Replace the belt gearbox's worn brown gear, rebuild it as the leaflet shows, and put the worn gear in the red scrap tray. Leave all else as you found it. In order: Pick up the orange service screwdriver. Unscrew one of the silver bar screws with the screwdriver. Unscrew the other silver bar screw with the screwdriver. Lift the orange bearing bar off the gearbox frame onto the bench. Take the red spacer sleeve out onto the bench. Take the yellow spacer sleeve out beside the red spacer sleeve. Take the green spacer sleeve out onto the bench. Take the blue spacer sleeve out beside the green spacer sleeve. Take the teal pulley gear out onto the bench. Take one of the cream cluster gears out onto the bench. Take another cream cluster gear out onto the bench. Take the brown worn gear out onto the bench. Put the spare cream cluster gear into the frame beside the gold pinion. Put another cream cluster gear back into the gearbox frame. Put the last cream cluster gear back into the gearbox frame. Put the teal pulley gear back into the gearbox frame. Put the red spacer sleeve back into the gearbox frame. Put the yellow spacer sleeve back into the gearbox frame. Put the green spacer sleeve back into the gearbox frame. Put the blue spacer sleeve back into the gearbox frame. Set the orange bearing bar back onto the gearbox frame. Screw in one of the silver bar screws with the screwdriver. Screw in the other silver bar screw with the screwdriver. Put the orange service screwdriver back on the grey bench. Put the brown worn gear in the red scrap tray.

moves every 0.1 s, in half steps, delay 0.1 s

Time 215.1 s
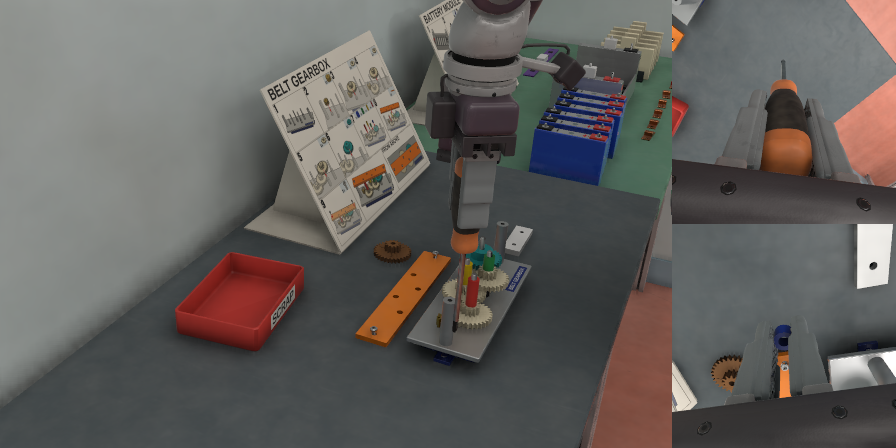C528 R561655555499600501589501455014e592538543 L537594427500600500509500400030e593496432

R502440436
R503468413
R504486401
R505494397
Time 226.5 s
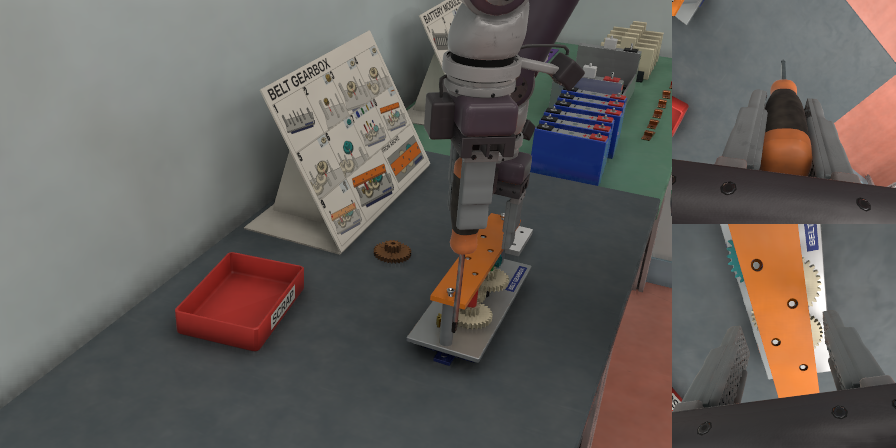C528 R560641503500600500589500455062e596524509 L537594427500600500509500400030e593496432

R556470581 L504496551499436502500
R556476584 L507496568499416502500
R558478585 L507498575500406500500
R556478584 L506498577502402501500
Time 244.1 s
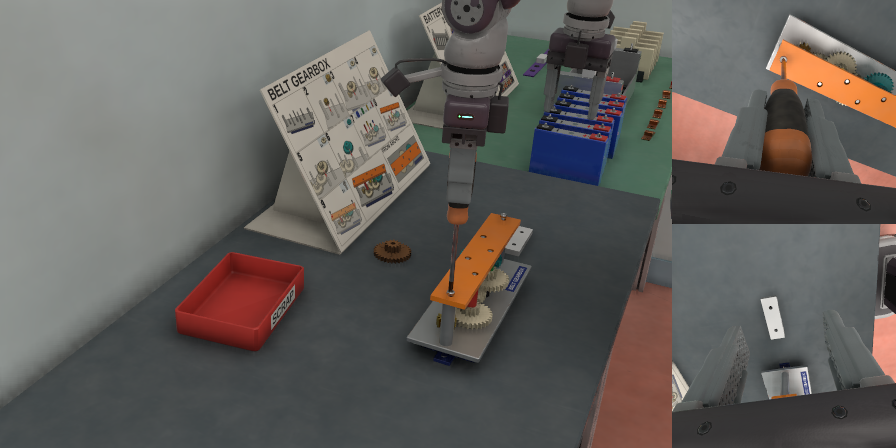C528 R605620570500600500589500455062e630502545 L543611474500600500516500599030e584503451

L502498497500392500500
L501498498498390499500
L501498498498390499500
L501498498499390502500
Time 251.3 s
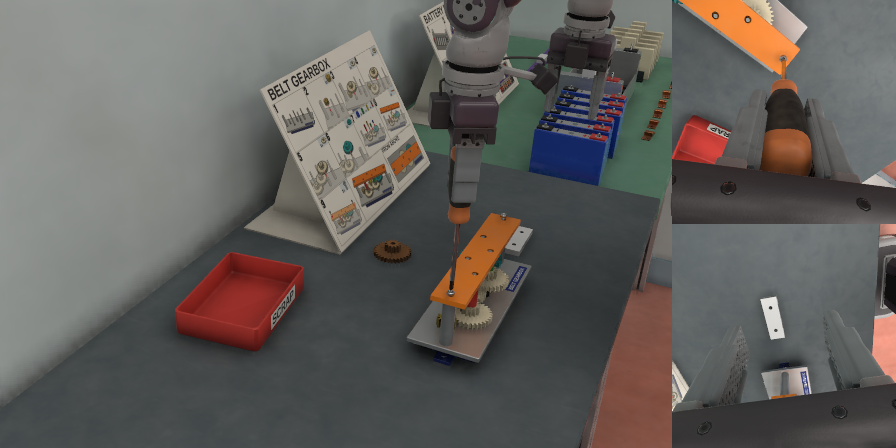C528 R605620570500600500589500455062e630502545 L543611473500600500512500401030e584502451

L501498498500390500500
L503498499502386501500
L503498499502388501500
L503500499500396500500
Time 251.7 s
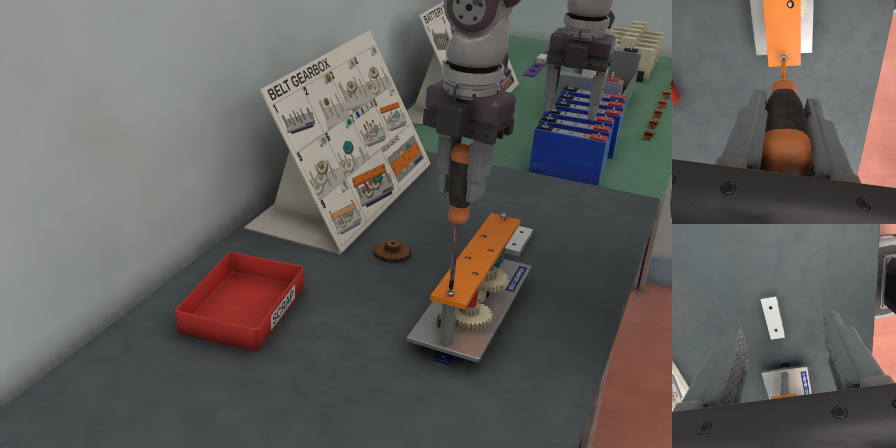C528 R605620570500600500589500455062e630502545 L543611474500600501583500445030e584502451

L501500498500438500500
L501498498500480500500
hold
hold
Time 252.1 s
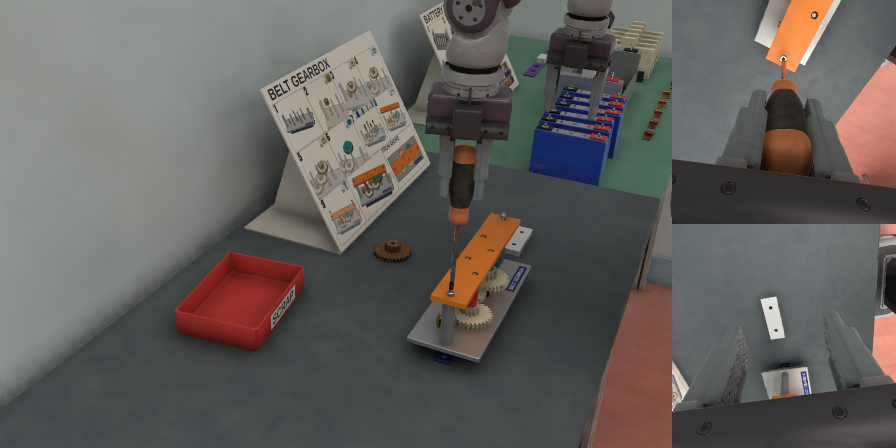C528 R605620570500600500589500455062e630502545 L543611474500600500598500480030e584502451

L503498499499500502500
L503502499499498502500
L501506498
L501508498500508500500
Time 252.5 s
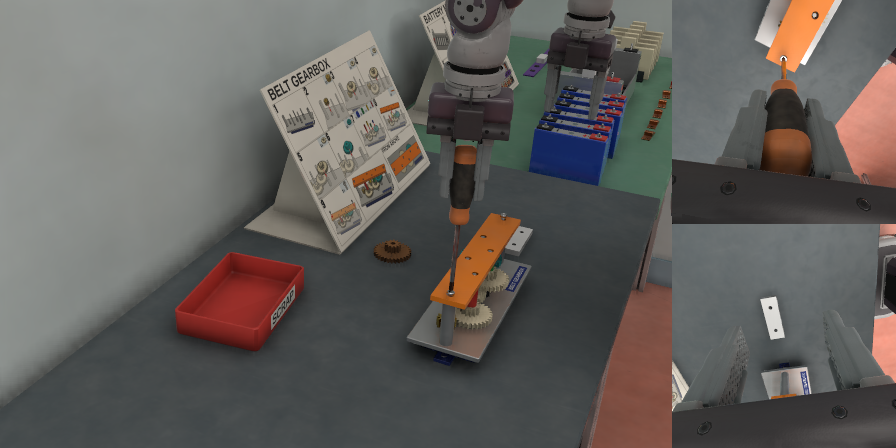C528 R605620570500600500589500455062e630502545 L544611474500600500598500481030e584502451

L501506498500548500500
L502502497500590500500
L502504497500608500500
L499504497500614500500
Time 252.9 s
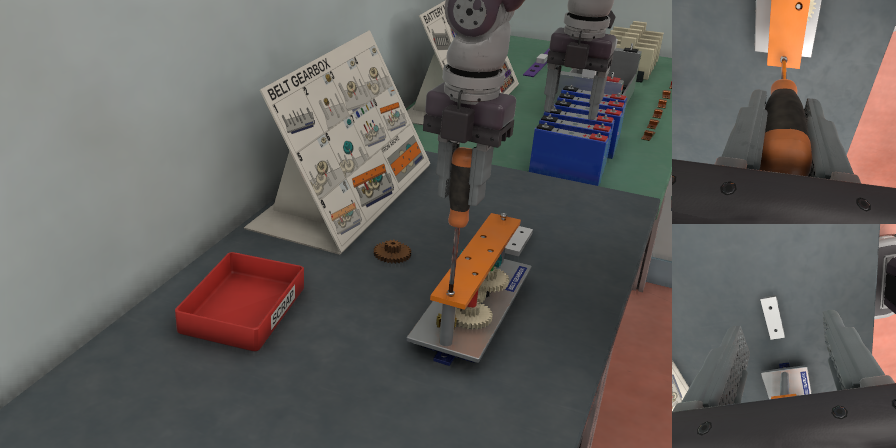C528 R605620570500600500589500455062e630502545 L544612474499600500579500439030e584502451

L499504497500614500500
L501504498500612500500
L501504498500612500500
L501504498500614500500
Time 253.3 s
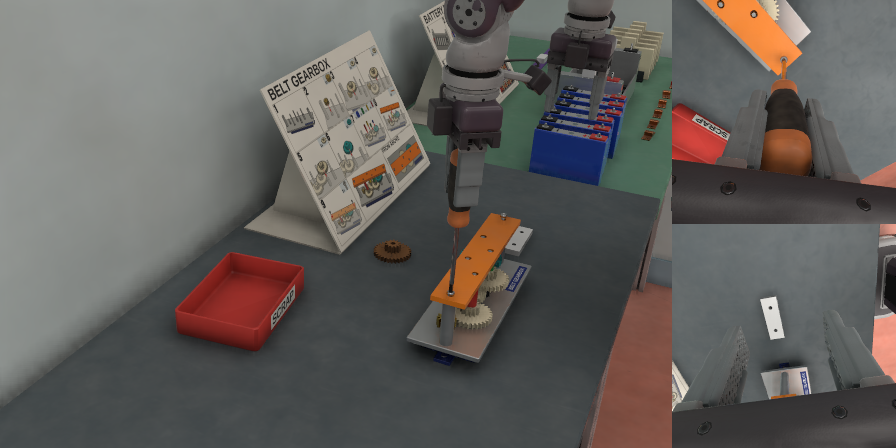C528 R605620570500600500589500455062e630502545 L543612474500600500505500400030e583502451

L501504498500614500500
L501504498500614500500
L501504498500612500500
L501504498499612502500
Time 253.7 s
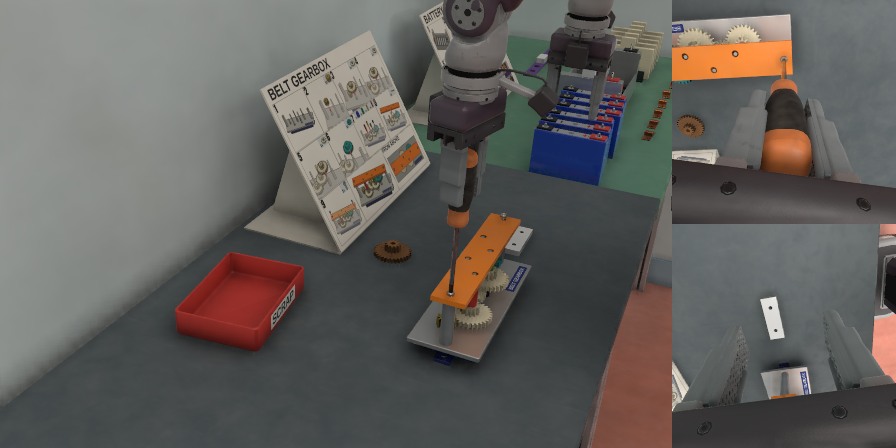C528 R605620570500600500589500455062e630502545 L543612474500600500427500432030e583502451

L501504498499612502500
L501504498500612500500
L501504498500612500500
L501504498500614500500
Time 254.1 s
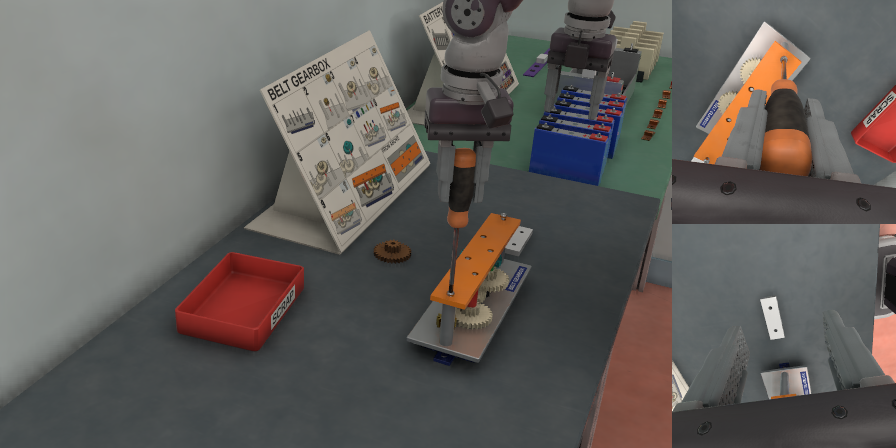C528 R605620570500600500589500455062e630502545 L543612474500600500401500511030e583502452

L501504498500614500500
L502504497502612501500
L502504497502614501500
L501504498499614502500
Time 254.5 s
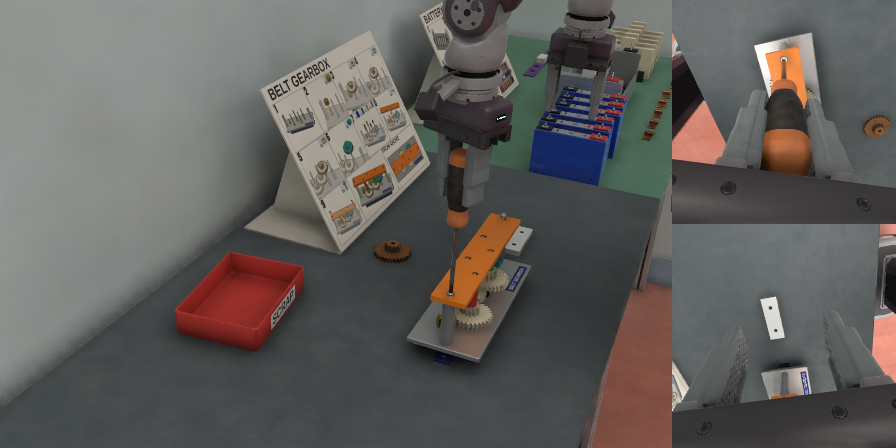C528 R605620570500600500589500455062e630502545 L543612474500600500444500583030e583502451

L503504499499612502500
L501502498500606500500
L501496498500566500500
L501488498500514500500
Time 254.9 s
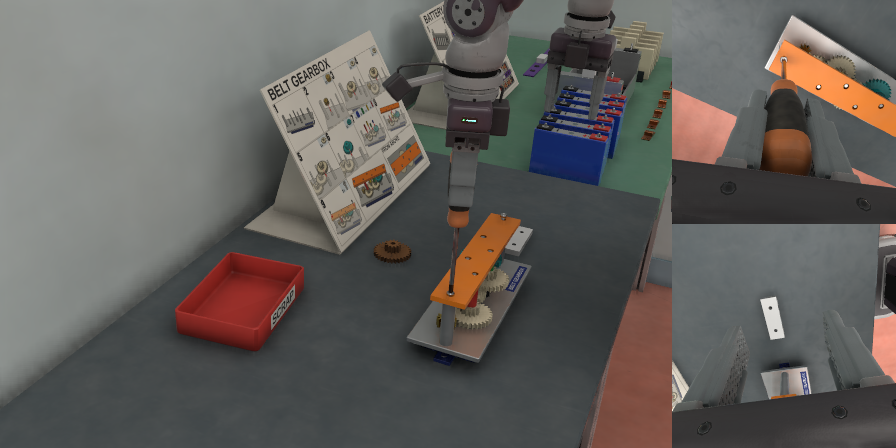C528 R605620570500600500589500455062e630502545 L543612474500600500520500598030e583502452

L501488498500456500500
L501492498502410501500
L501496498502392501500
L501498498500390500500
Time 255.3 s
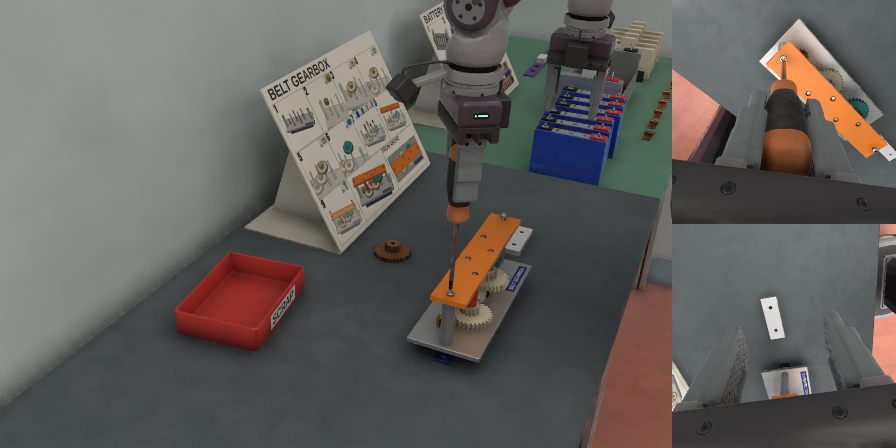C528 R605620570500600500589500455062e630502545 L543611474500600500477499597030e584501451

L501500498498388499500
L501498498500388500500
L502498497500388500500
L502498497500390500500
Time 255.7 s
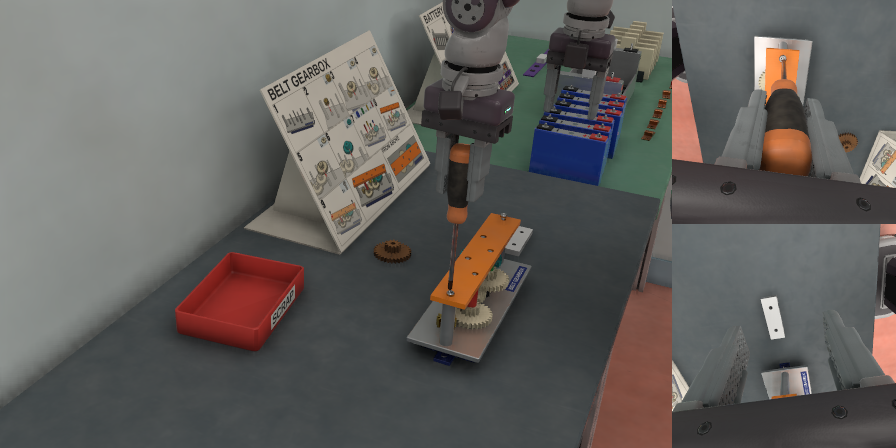C528 R604620570500600500589500455062e630502545 L543611474500600500411500546030e584502451

L502498497500388500500
L501498498500390500500
L503498499500390500500
L504498498500388500500
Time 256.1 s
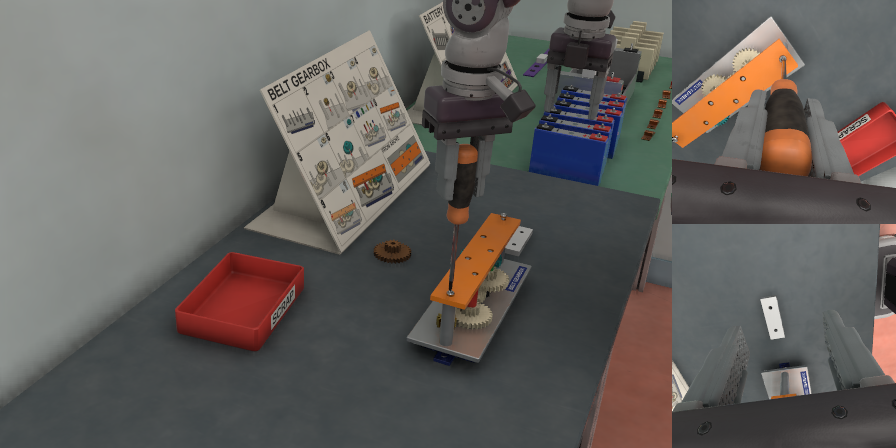C528 R605620570500600500589500455062e630502545 L543611474500600500407500462030e584501451

L504498498500388500500
L502498497500388500500
L501498498500388500500
L503498499502388501500
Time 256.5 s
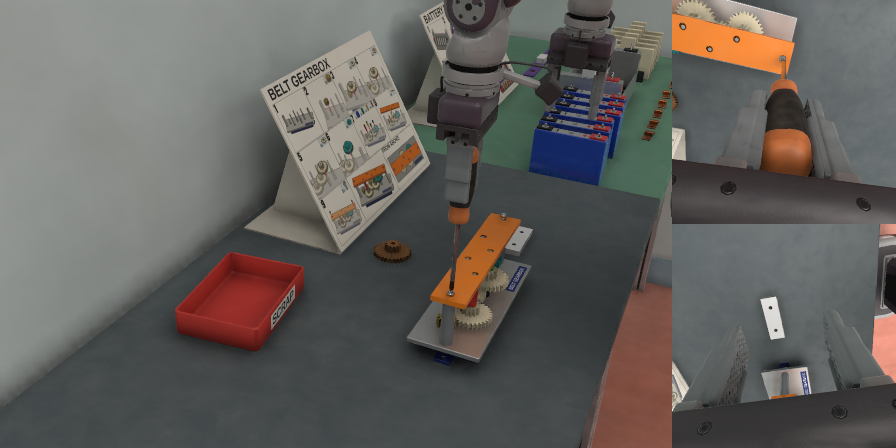C528 R605620570500600500589500455062e630502545 L543611473500600500469500405030e584501451

L503498499502388501500
L503498499500390500500
L503498499500388500500
L503500499500388500500
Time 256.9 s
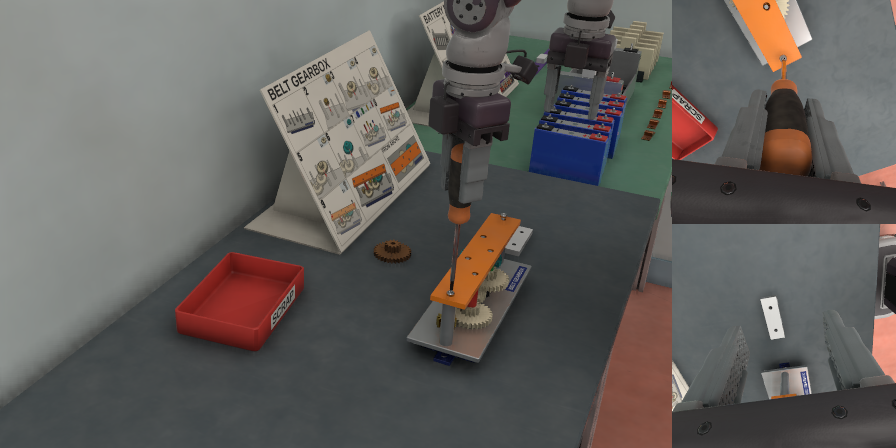C528 R605620570500600500589500455062e630502545 L543611474500600500552500414030e584501451

L503500499500388500500
L501500498501396503500
L501498498501436503500
L504498498500478500500
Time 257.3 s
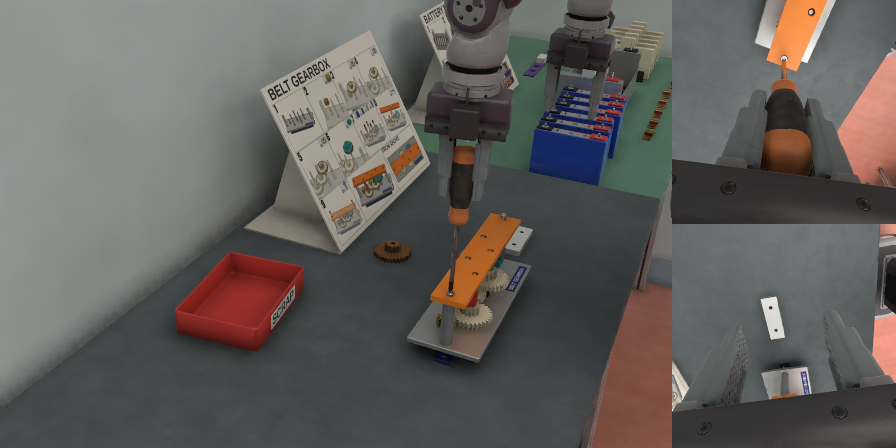C528 R605620570500600500589500455062e630502545 L543611474499600500597501477030e584502451

hold
L501498498
hold
hold
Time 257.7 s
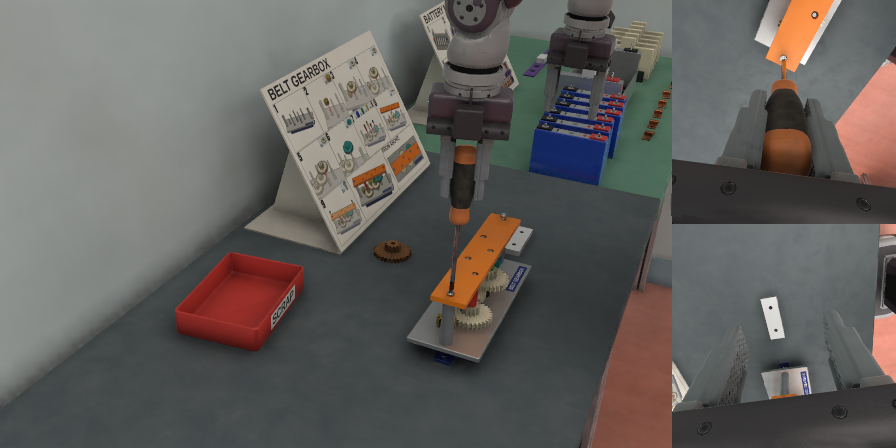C528 R605620570500600500589500455062e630502545 L544611474500600500598500481030e584502451

L501500498
hold
L501504498
L501508498500508500500
L501506498500548500500
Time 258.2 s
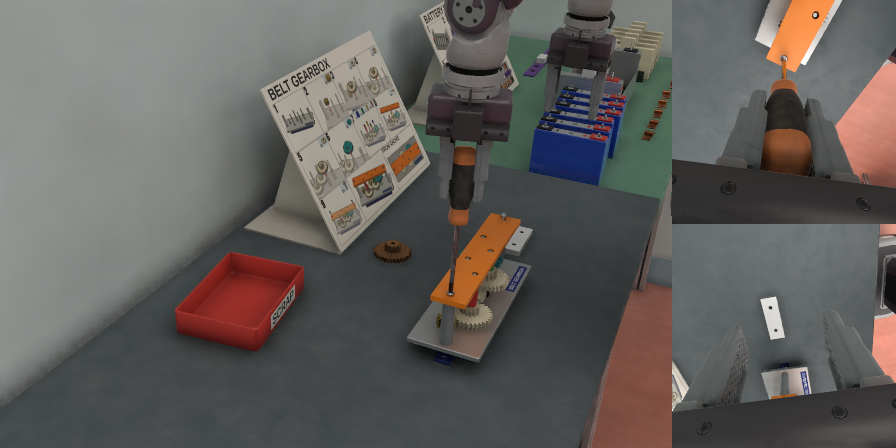C528 R605620570500600500589500455062e630502545 L543612474500600500598500481030e584502451

L501504498500590500500
L501504498500608500500
L501504498500612500500
L501504498500612500500
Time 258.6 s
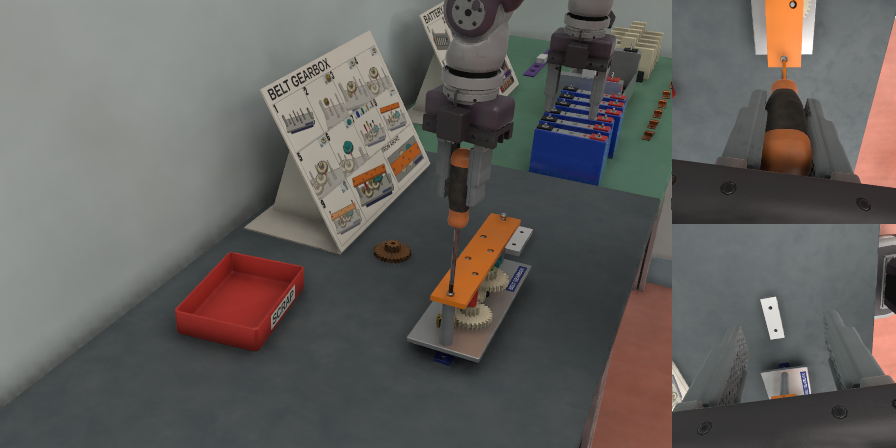C528 R605620570500600500589500455062e630502545 L543612474500600500572500431030e583502452

L499504497500614500500
L499504497500614500500
L501504498500612500500
L501504498500612500500
